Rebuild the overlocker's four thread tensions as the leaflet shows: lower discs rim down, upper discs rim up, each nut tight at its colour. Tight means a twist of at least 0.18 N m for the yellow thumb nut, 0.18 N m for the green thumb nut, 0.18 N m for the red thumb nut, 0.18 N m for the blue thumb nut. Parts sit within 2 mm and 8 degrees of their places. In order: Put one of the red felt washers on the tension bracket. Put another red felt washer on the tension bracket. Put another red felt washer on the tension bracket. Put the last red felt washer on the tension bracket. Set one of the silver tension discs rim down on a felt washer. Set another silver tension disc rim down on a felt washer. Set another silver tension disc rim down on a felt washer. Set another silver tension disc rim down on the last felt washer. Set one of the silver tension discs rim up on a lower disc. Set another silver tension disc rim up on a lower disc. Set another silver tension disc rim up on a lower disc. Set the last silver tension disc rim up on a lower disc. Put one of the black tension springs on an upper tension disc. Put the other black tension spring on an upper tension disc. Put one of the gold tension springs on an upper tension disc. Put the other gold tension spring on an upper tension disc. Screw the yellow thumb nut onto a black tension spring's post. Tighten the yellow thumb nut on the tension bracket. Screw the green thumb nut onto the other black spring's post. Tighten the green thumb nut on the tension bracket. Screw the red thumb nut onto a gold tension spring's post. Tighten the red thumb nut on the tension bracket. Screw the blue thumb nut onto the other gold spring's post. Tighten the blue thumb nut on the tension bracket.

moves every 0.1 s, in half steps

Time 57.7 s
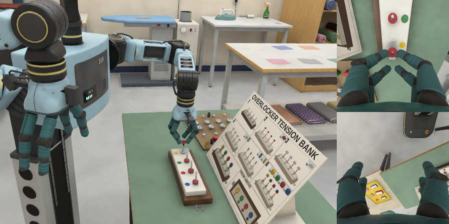C526 R450579371500600500528500596112t519434631i519566631m481566631r481434631e377544377 L517642489499600500402499482015t519515631i519484631m481489630r481512630e511584565

L498524501
L499530503
L499534503
L499534503499500498500
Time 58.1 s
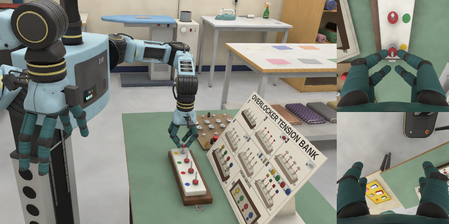C526 R450579371500600500528500596112t519434631i519566631m481566631r481434631e377544377 L518647489499600500402499482015t519515631i519484631m481489630r481512630e511586565

L498528501
L498522501t500497499i500504499
Lt500499500i500501500
Lt500501500i500499500m500499500r500501500
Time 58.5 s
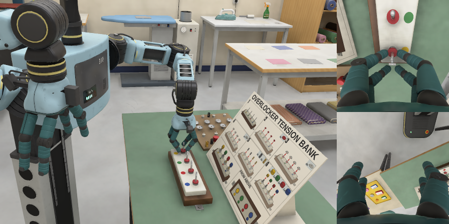C526 R450579371500600500528500596112t519434631i519566631m481566631r481434631e377544377 L518651489500600500402500482016t519515631i519483631m481489630r481512630e511588565

Lt500503500i500497500m500496500r500504500
Lt500505500i500495500m500494500r500506500
Lt500506500i500494500m500492501r500507501
Lt500504500i500497500r500506501
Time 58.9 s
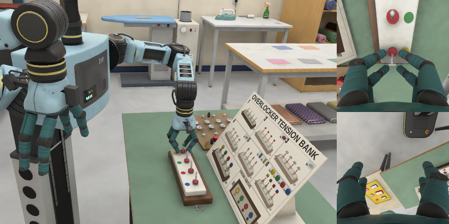C526 R450579371500600500528500596112t519434631i519566631m481566631r481434631e377544377 L518651489500600500402500482025t519520631i519479631m481484630r481517630e511588565

Lm500495501
Li500501500r500503501
hold
hold
L499494507t500505500i500496500m500495500r500506500
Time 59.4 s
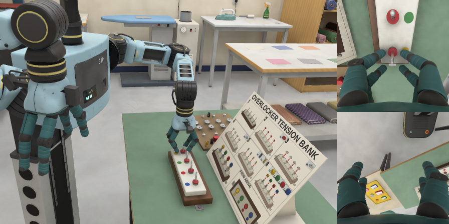C526 R450579371500600500528500596112t519434631i519566631m481566631r481434631e377544377 L518651489500600500402500482027t519522631i519478631m481479631r481521631e511588565

L501488517r500505500
L509490542500502500500
L518496571r500502500
L527502609m500499500
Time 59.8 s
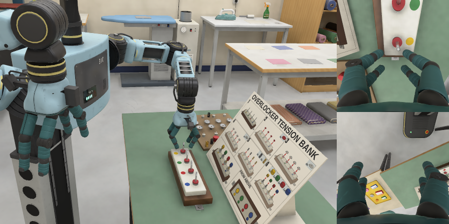C526 R450579371500600501528499596112t519434631i519566631m481566631r481434631e377544377 L519650496500600500402500482036t519527631i519474631m481474631r481526631e509587570

L536506642500504500500m500499500
L542508664
L545510675500504500500
L545510680502504499500
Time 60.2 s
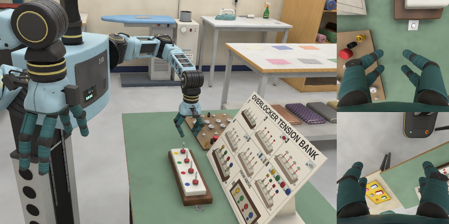C526 R450579371500600500528500596112t519434631i519566631m481566631r481434631e377544377 L526651521500600499401500484036t519527631i519474631m481474631r481526631e495584587

L545510680503504501500
L544510672503504501500
L540508660502504499500
L534508637502504499500
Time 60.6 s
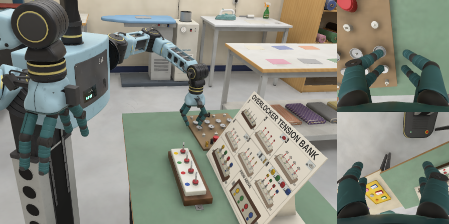C526 R450579371500600500528500596112t519434631i519566631m481566631r481434631e377544377 L532653544500600499401499486036t519527631i519474631m481474631r481526631e480580598

L528506611
L519506577
L511506550
L506506526
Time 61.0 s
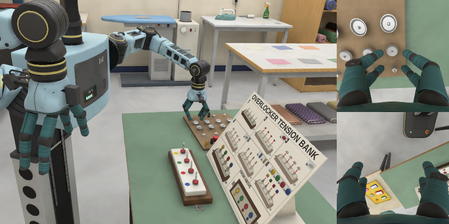C526 R450579371500600500528500596112t519434631i519566631m481566631r481434631e377544377 L536654559500600499401500488036t519527631i519474631m481474631r481526631e475578600

hold
hold
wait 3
L497498499
L496498497
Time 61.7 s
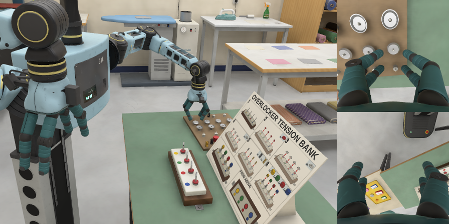C526 R451579371500600500528500596112t519434631i519566631m481566631r481434631e377544377 L536655561500600500401500488036t519527631i519474631m481474631r481526631e474578600

hold
hold
hold
L498508501
L498518501
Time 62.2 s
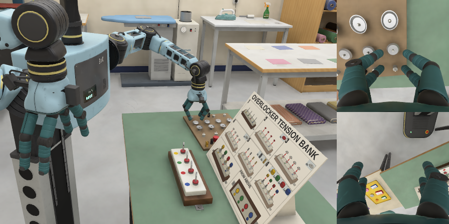C526 R451579371500600500528500596112t519434631i519566631m481566631r481434631e377544377 L536655560500600500401500488036t519527631i519474631m481474631r481526631e474578600

L498524501
L497526499t500495500i500506500m500505500r500495500
L499522498
L497516499t500495500i500506500r500495500
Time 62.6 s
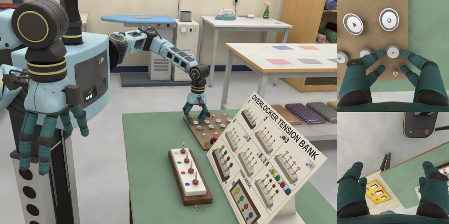C526 R451579371500600500528500596112t519434631i519566631m481566631r481434631e377544377 L536659560500600500401500488029t519523631i519478631m481477631r481523631e476579600

Lt500495500i500504500m500505500r500495500
Lt500498499i500503499m500502499r500497499
L498504501t500495498i500509497m500506498r500493498
Li500511497m500506498r500493498
